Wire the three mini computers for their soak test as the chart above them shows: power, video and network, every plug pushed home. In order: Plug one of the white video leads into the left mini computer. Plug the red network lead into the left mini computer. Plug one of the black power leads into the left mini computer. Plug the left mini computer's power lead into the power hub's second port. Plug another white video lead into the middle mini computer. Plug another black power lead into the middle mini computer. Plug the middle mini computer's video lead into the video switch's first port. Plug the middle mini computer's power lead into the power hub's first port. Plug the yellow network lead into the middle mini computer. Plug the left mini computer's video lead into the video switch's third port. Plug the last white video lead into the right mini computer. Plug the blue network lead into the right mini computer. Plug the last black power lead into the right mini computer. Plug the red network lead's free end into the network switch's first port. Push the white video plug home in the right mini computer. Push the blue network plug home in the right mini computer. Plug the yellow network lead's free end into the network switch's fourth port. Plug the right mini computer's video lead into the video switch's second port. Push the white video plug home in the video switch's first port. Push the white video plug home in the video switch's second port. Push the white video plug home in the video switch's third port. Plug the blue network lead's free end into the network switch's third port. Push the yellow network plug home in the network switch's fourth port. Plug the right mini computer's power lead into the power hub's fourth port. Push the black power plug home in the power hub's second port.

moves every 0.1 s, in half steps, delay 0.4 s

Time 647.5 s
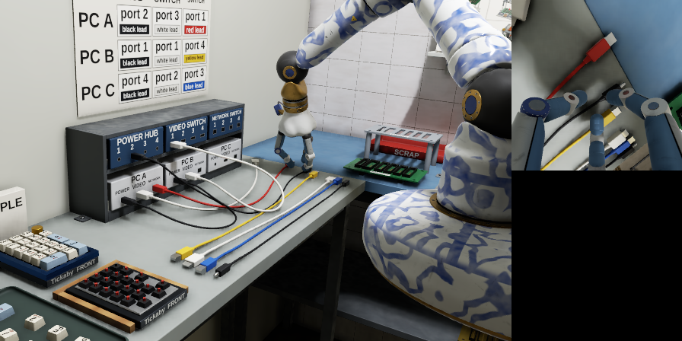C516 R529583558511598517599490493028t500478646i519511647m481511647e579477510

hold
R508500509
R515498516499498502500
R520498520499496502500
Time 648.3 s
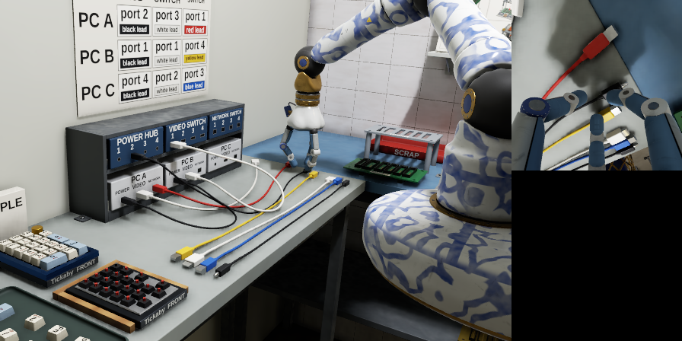C516 R532583560501600501600499494028t500478646i519511647m481511647e586481514

R500500500
R500500500501500498500
R497500498510500493500
R492498494521500486500
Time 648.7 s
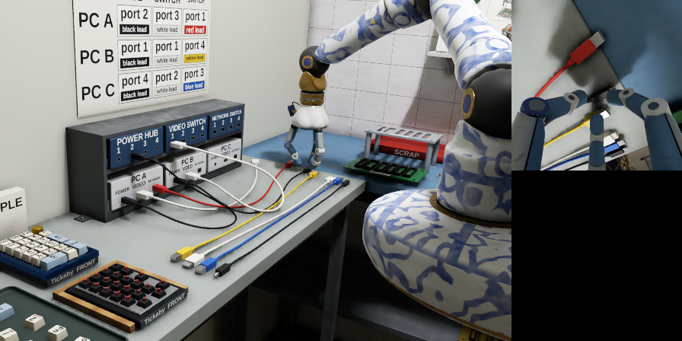C516 R534584562501600502600499495028t500478646i519511647m481511647e587482515

R490498490528500483500
R492498491528500483500
R492498491526500482500
R490498493527500480500
R490498493529500482500
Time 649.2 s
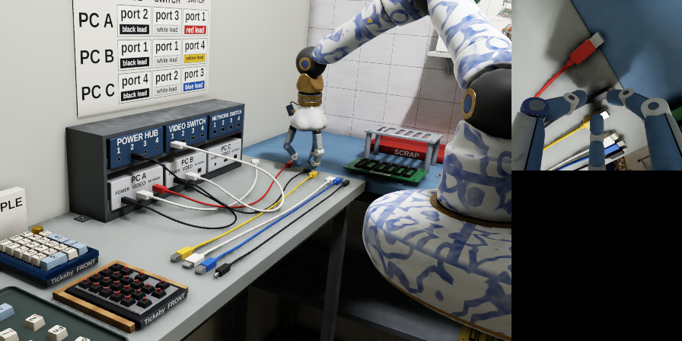C516 R533584562506599509600494495028t500478646i519511647m481511647e583479513

R490498493529500482500
R490498493527502480500
R490500493527502480500
R492500491529500482500
